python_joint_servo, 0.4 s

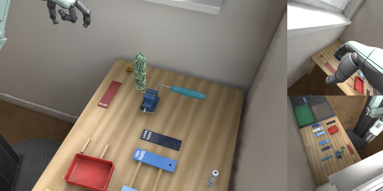R joints -44 -2 145 -28 -112 35, 392 201 308, 1 8 -100, 99 -13 0, 90, tips 20 1 149, 30 108 150, 8 112 150, -13 48 80. Torso joints 778. Base. Camera 611 -632 859, 3 64 -76, 100 -6 -1
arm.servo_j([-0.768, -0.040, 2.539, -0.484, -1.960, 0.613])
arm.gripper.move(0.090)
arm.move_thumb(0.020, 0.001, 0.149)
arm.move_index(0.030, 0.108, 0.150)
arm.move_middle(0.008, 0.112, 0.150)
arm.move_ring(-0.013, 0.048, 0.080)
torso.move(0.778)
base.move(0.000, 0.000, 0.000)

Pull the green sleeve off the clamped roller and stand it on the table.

arm.servo_j([-0.614, -0.089, 2.523, -0.421, -1.841, 0.823])
arm.gripper.move(0.060)
arm.move_thumb(0.020, 0.018, 0.149)
arm.move_index(0.030, 0.097, 0.150)
arm.move_middle(0.008, 0.094, 0.150)
arm.move_ring(-0.013, 0.048, 0.081)
